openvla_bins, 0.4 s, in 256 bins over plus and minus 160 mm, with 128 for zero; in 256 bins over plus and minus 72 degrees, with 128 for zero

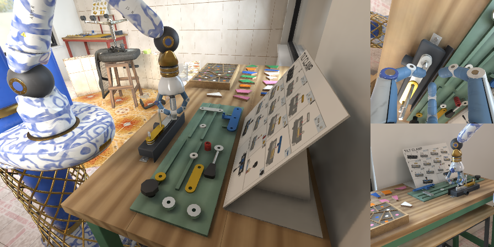R -41 -29 695, 5 85 52, 92 16 -36, 29, tips 0 -22 132, 19 11 132, -20 11 133. Base. Camera 1246, -6 -85 -52

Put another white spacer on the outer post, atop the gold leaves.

169 166 72 128 140 136 52 128 128 128 128 128 128 128 128 128 128 128 128
